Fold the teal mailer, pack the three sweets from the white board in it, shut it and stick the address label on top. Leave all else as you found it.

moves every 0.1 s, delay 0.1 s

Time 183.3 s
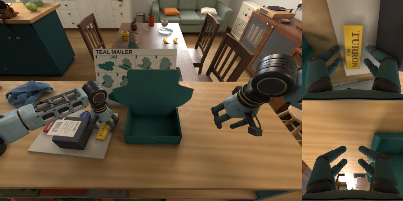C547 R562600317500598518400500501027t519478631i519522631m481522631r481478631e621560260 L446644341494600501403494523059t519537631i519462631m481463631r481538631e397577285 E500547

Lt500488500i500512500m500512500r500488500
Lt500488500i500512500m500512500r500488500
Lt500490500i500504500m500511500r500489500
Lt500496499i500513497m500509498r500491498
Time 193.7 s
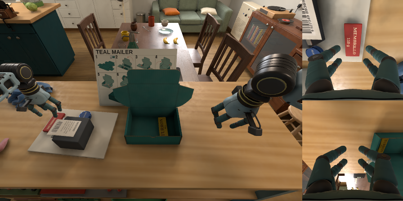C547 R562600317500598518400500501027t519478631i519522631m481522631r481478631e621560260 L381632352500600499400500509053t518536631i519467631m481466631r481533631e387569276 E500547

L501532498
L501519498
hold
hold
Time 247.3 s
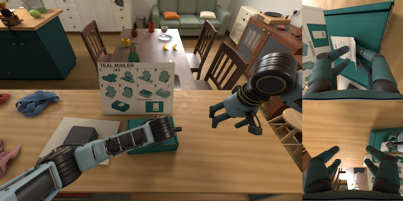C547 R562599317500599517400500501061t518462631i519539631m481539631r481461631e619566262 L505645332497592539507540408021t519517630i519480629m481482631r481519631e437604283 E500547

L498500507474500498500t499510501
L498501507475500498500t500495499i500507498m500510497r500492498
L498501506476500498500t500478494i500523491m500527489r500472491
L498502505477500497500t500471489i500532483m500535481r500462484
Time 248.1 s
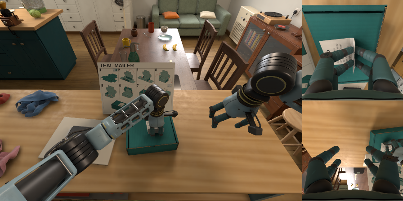C547 R562599317500599517400500501061t518462631i519539631m481539631r481461631e619566262 L505646335501600491508491401000t519508626i519496625m481497625r481508627e448597289 E500547

L499505498t500500499i500501499m500501499r500499499
Lt500501499i500500499m500500499r500501499
L499505499t500503499i500498499m500498499r500503499
Lt500505500i500496500m500495500r500505500
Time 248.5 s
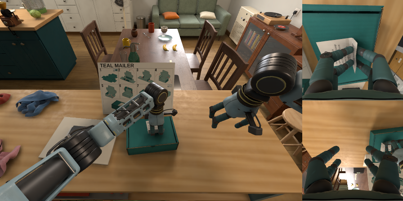C547 R562599317500599517400500501061t518462631i519539631m481539631r481461631e619566262 L505647335501599487508486401000t519508626i519495625m481496625r481509627e449596290 E500547

L499503499500500500500t500512503i500487504m500485504r500511503
Lt500516505i500486505m500484505r500515505
L499502498t500519506i500487505m500486505r500516506
Lt500519504i500489503m500489503r500517504
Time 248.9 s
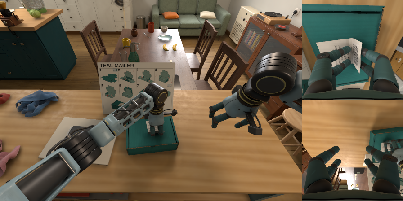C547 R562599317500599517400500501061t518462631i519539631m481539631r481461631e619566262 L505647335501599486508486401020t519520629i519483628m481483629r481521629e450596289 E500547

L499502497t500515502i500489502m500489502r500513502
L499502495t500516500i500484503m500483502r500513500
L499502494t500504500i500482503m500481503
L499502493t500498500i500477503m500476503r500515499
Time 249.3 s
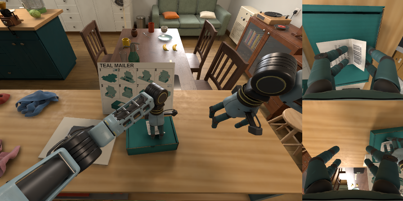C547 R562599317500599517400500501061t518462631i519539631m481539631r481461631e619566262 L505647335501599487508487401039t519537632i519481628m481482628r481530632e449596289 E500547

L498502494t500494499i500477502m500477502r500506499
L498503495t500499499i500477500m500477500r500500499
L498504496i500480500m500479500r500496500
L498504497t500505500i500481499m500480499r500499500
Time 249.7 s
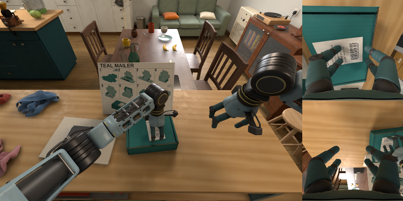C547 R562599317500599517400500501061t518462631i519539631m481539631r481461631e619566263 L506646334501599487508487401056t519535631i519462630m481463630r481539631e448597289 E500547

L498504496
L498504496t500506501i500484499m500483499r500504500
L498504495t500504500i500489499m500487499
L498504495i500492500m500489499
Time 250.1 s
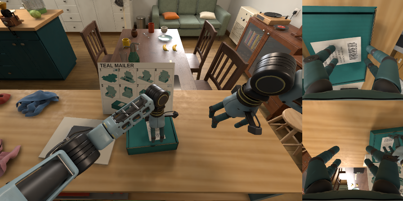C547 R562599317500599517400500501061t518462631i519539631m481539631r481461631e619566263 L506646332501599488508487401072t519540631i519451630m481453630r481539631e448598289 E500547

L498504495i500498500m500491499
L498504496i500501501m500494500e497500500
Li500505501m500498500
L498504497i500508501m500500501
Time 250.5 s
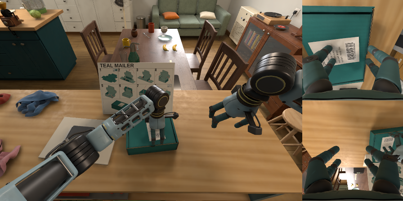C547 R562599317500599517400500501061t518462631i519539631m481539631r481461631e619566262 L506646331501599488508488401081t519542631i519445630m481448630r481541631e447599288 E500547

Li500510501m500502501
Li500512501m500504501
Li500511501m500507501
Li500510501m500509501
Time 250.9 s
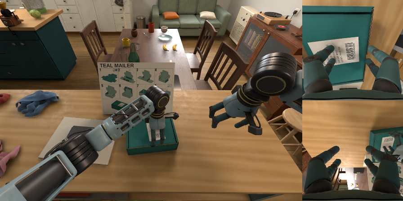C547 R562599317500599517400500501061t518462631i519539631m481539631r481461631e619566262 L506646330501599488508488401073t519542631i519453631m481448630r481541631e447598288 E500547

L498503498499499500500t500497500i500508500m500508501r500498500
L498498496503499500500t500499500i500502500m500504501
L498493496508498501500t500489499i500515499m500518501r500484498
L498489499510498501500t500477496i500532493m500537496r500465492
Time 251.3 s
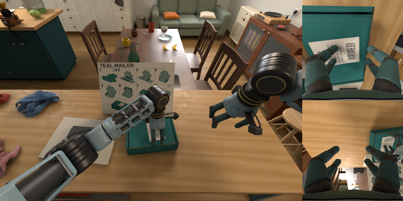C547 R562599317500599517400500501061t518462631i519539631m481539631r481461631e619566262 L506646330501599489508489401065t519541631i519459631m481450630r481541631e446599288 E500547

L498486505510499501500t500467491i500547483m500551486r500453482
L497490513507499500500t500508501i500491501m500496500r500511501
L497495520
L497501522r500533508
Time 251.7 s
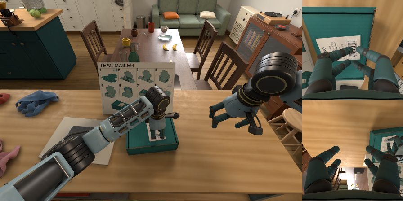C547 R562599317500599517400500501061t518462631i519539631m481539631r481461631e619566262 L505643332500600499510499400022t519524629i519485627m481482628r481514627e444599288 E500547

L497507520m500486501
L497511514
L498514507
L499514502
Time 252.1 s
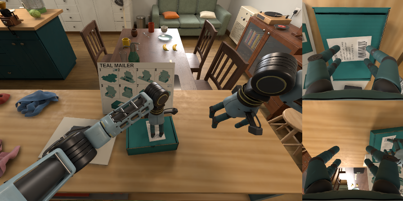C547 R562599317500599517400500501061t518462631i519539631m481539631r481461631e619566261 L505645338500600500510500401060t519539631i519462631m481462631r481538631e446597289 E500547

L499511500i500499500
L499501499
L499492498
L499480498
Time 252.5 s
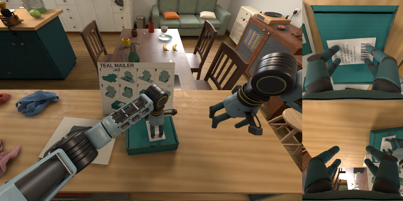C547 R562599317500599517400500501061t518462631i519539631m481539631r481461631e620566262 L505647339500600500510500401061t519539631i519462631m481461631r481539631e447597289 E500547

L499465497
L499450492
L500441488e496483512
L500452489e497484511
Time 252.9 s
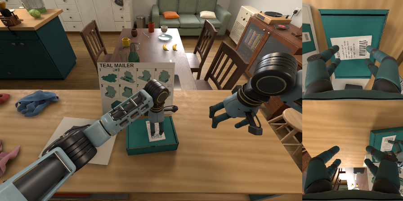C547 R562599317500599517400500501061t518462631i519539631m481539631r481461631e619566261 L505637338501600500510500401061t519539631i519461631m481461631r481539631e445595290 E500547

hold
hold
hold
L498498499
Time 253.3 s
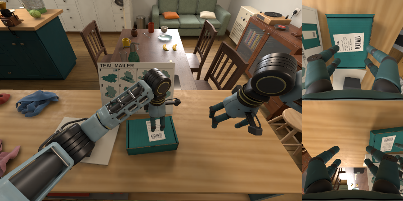C547 R562599317500599517400500501061t518462631i519539631m481539631r481461631e619566262 L505627336501600500510500401061t519539631i519461631m481461631r481539631e445592292 E500547

hold
hold
hold
L489485488e484494505
L479472478e468487508
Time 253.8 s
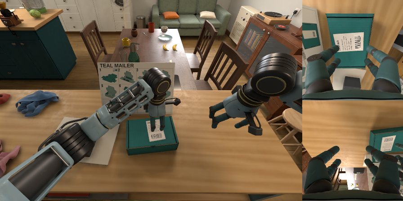C547 R562599317500599517400500501061t518462631i519539631m481539631r481461631e619566262 L505627336501600500510500401061t519539631i519461631m481461631r481539631e445592292 E500547

L470460468e455479511
L466456463e451472511
L464455461e451465510
L466457463e455461508
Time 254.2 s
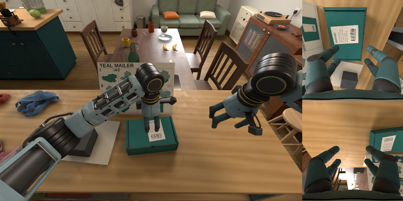C547 R562599317500599517400500501061t518462631i519539631m481539631r481461631e619566261 L498617329501600501510501401061t519539631i519461631m481461631r481539631e433588295 E500547

L474468472e467469505
L484481483498500501500
hold
hold
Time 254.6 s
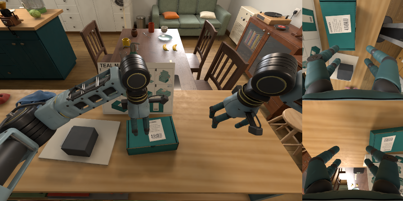C547 R562599317500599517400500501061t518462631i519539631m481539631r481461631e620566262 L490606320501600501510501401061t519539631i519461631m481461631r481539631e421578297 E500547

hold
hold
hold
hold
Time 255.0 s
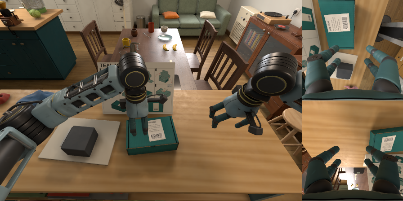C547 R562599317500599517400500501061t518462631i519539631m481539631r481461631e620566261 L489606319500600500510500401061t519539631i519461631m481461631r481539631e421577297 E500547

hold
hold
hold
hold
